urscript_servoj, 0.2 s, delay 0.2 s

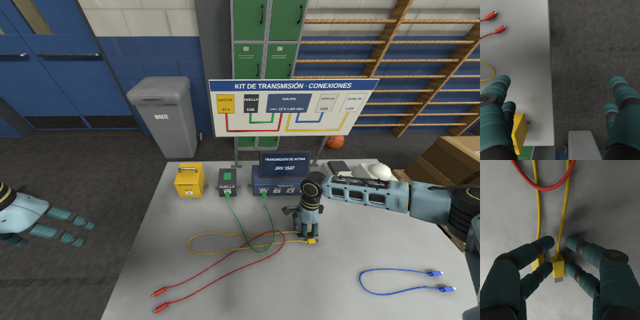R joints 79 52 -110 101 88 -74 45, 380 -242 19, -26 -3 -96, 96 7 -26, 12, tips 18 -14 131, 19 14 131, -19 14 131, -19 -17 131. L joints 91 113 -80 131 97 -98 -71, 286 429 254, 0 0 -100, 0 100 0, 112, tips 19 66 131, 19 -66 131, -19 -66 131, -19 66 131. Torso joints 735. Base. Camera 134 1 639, 71 -1 -70, -1 -100 0
servoj([1.3726, 0.9063, -1.9267, 1.7563, 1.5374, -1.2854, 0.7823]) # right
rq_move(228) # right
set_thumb([0.018, -0.014, 0.131]) # right
set_index([0.019, 0.014, 0.131]) # right
set_middle([-0.019, 0.014, 0.131]) # right
set_ring([-0.019, -0.017, 0.131]) # right
servoj([1.5919, 1.9647, -1.4004, 2.2927, 1.6866, -1.7158, -1.2383]) # left
rq_move(0) # left
set_thumb([0.019, 0.066, 0.131]) # left
set_index([0.019, -0.066, 0.131]) # left
set_middle([-0.019, -0.066, 0.131]) # left
set_ring([-0.019, 0.066, 0.131]) # left
set_torso([0.735])
set_base([0.000, 0.000, 0.0000])

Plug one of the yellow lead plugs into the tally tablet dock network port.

servoj([1.3602, 1.0337, -1.9744, 2.0030, 1.1862, -1.1381, 1.0103]) # right
set_ring([-0.019, -0.012, 0.131]) # right
servoj([1.5920, 1.9626, -1.3997, 2.2918, 1.6864, -1.7167, -1.2369]) # left
